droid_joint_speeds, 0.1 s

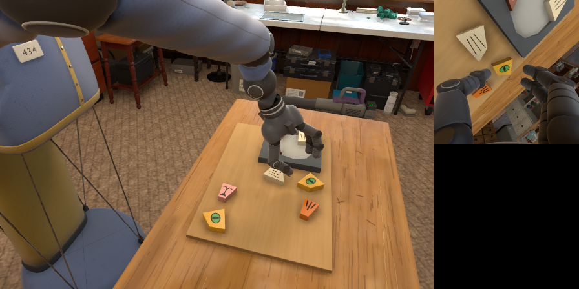R joints 108 19 -119 104 -51 -15 130, 857 48 869, 46 17 -87, 62 65 45, 63, tips 0 -43 177, 15 42 178, -15 42 178. Torso joints 608. Base. Camera 831 -647 1393, -23 78 -58, 96 29 0

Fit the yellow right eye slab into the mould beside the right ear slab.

[-0.02, 0.00, -0.03, -0.04, 0.02, -0.02, -0.08, 0.58, 0.000, 0.000, 0.000, 0.000, 0.000, 0.000, 0.000, 0.000, 0.000, 0.001, 0.000, 0.000, 0.00]
